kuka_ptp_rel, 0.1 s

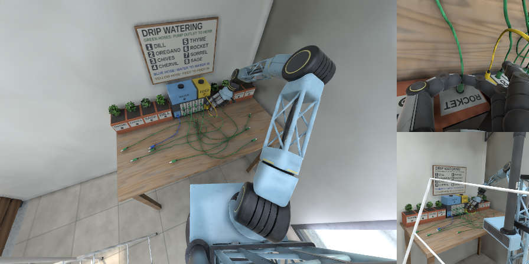R joints 29 55 36 84 -8 49 -115, 824 12 857, 0 39 -92, -40 84 35, 0, tips 0 -15 158, 30 94 176, 0 8 160, -30 95 176. Torso joints 463. Base. Head -2 54. Camera 12 200 1605, 59 -2 -81, -3 -100 0

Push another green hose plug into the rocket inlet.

PTP_REL {A1 -0.21, A2 0.19, A3 -0.05, A4 -0.39, A5 -0.03, A6 0.15, A7 0.08}
GRIP(0.2)
